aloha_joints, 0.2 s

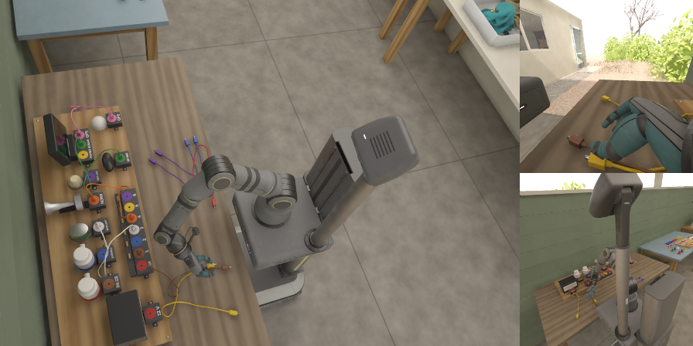R joints 14 51 18 104 32 69 -88, 319 134 48, -73 9 -68, 12 99 0, 16, tips 13 19 104, 13 59 105, 6 36 62. Torso joints 579. Base. Camera 539 504 1556, -29 -40 -87, -93 31 17
[0.248, 0.882, 0.311, 1.816, 0.567, 1.197, -1.536, 0.19, 0.013, 0.019, 0.104, 0.013, 0.059, 0.105, 0.006, 0.036, 0.062, 0.579, 0.000, 0.000, 0.000]

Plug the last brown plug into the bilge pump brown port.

[0.251, 0.877, 0.311, 1.853, 0.573, 1.164, -1.547, 0.19, 0.013, 0.019, 0.104, 0.013, 0.059, 0.105, 0.006, 0.036, 0.062, 0.579, 0.000, 0.000, 0.000]
